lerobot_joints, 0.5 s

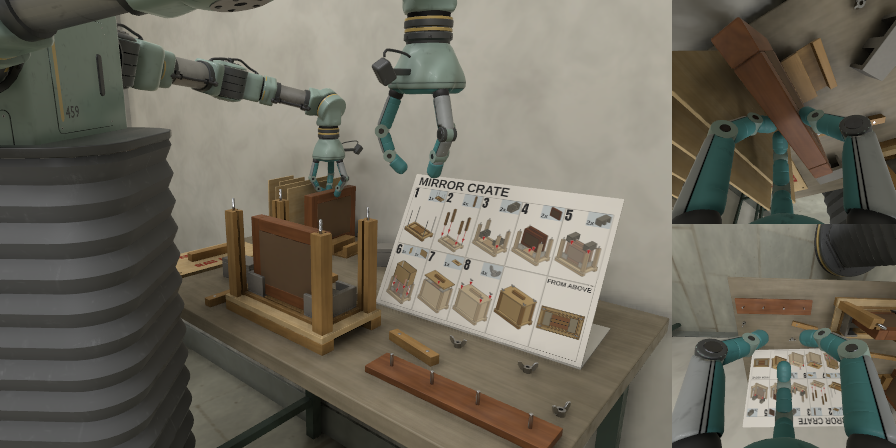R joints 101 17 -93 68 -119 114 84, 597 -91 1160, 0 0 -100, -34 94 0, 41, tips 0 -28 146, 25 14 146, -25 14 147. L joints 74 72 -89 54 -113 90 -81, 433 669 967, 0 0 -100, 80 -59 0, 22, tips 0 27 146, 10 -11 142, -10 -11 142. Torso joints 486. Base. Camera 508 -770 1261, -4 96 -26, 100 4 -1
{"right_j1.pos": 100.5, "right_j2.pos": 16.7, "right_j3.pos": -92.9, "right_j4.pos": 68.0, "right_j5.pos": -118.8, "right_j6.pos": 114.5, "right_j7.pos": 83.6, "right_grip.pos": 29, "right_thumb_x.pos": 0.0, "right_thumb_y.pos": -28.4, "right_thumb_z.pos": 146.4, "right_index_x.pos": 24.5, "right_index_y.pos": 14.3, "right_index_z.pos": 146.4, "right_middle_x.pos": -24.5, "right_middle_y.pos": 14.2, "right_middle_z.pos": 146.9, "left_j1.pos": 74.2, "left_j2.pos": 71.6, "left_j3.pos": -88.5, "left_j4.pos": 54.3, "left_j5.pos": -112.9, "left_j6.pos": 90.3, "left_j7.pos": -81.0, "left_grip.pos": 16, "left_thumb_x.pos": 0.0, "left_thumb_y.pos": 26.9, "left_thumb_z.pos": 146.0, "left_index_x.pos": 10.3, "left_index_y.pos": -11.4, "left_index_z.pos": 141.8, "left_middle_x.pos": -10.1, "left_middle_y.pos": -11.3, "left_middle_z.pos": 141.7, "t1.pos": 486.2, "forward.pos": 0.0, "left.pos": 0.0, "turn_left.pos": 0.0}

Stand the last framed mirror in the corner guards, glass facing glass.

{"right_j1.pos": 100.5, "right_j2.pos": 16.9, "right_j3.pos": -92.8, "right_j4.pos": 68.2, "right_j5.pos": -118.8, "right_j6.pos": 114.4, "right_j7.pos": 83.6, "right_grip.pos": 29, "right_thumb_x.pos": 0.0, "right_thumb_y.pos": -28.5, "right_thumb_z.pos": 146.4, "right_index_x.pos": 24.6, "right_index_y.pos": 14.4, "right_index_z.pos": 146.3, "right_middle_x.pos": -24.8, "right_middle_y.pos": 14.4, "right_middle_z.pos": 147.0, "left_j1.pos": 88.1, "left_j2.pos": 77.8, "left_j3.pos": -88.1, "left_j4.pos": 74.0, "left_j5.pos": -125.1, "left_j6.pos": 108.3, "left_j7.pos": -63.4, "left_grip.pos": 4, "left_thumb_x.pos": 0.0, "left_thumb_y.pos": 6.9, "left_thumb_z.pos": 138.1, "left_index_x.pos": -0.4, "left_index_y.pos": -0.3, "left_index_z.pos": 134.3, "left_middle_x.pos": 0.6, "left_middle_y.pos": 0.7, "left_middle_z.pos": 134.4, "t1.pos": 486.4, "forward.pos": 0.0, "left.pos": -0.1, "turn_left.pos": 0.0}
